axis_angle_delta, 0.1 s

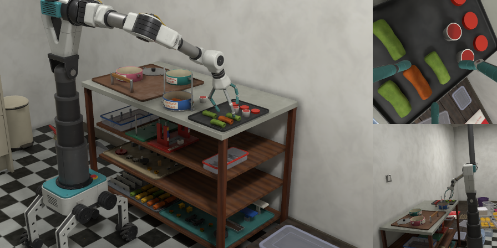R 415 -710 66, 39 -3 -92, 39 -90 20, 98, tips 0 -55 200, 48 27 200, -48 28 200. Base. Camera -1514 -2126 995, 69 61 -39, 66 -75 0

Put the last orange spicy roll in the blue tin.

position: 0.0 0.0 -3.0; rotation: -0.01 0.03 -1.00 1.0; gripper: 9.8; thumb: 0.0 0.0 0.0; index: 0.0 0.0 0.0; middle: 0.0 0.0 -0.1
base: 0.0 0.0 0.0
